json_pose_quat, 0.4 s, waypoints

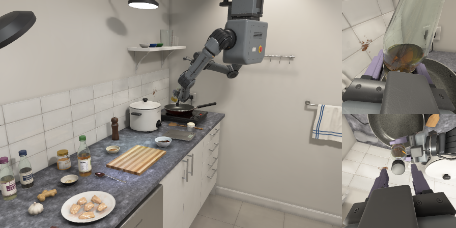R 508 -46 396, 53 2 -85, -50 81 -30, 52. L 608 -50 248, 74 -66 -8, -63 -66 -41, 60. Base. Camera -827 1715 708, 62 -73 -28, -76 -65 1
{"right": {"position": [0.508, -0.046, 0.396], "rotation": [0.265, -0.298, 0.914, -0.077], "gripper": 0.052}, "left": {"position": [0.608, -0.050, 0.248], "rotation": [0.101, 0.616, -0.401, 0.671], "gripper": 0.060}, "base": [0.000, 0.000, 0.000]}

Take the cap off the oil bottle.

{"right": {"position": [0.519, -0.046, 0.378]}, "left": {"position": [0.608, -0.050, 0.249], "rotation": [0.102, 0.615, -0.401, 0.672], "gripper": 0.051}}
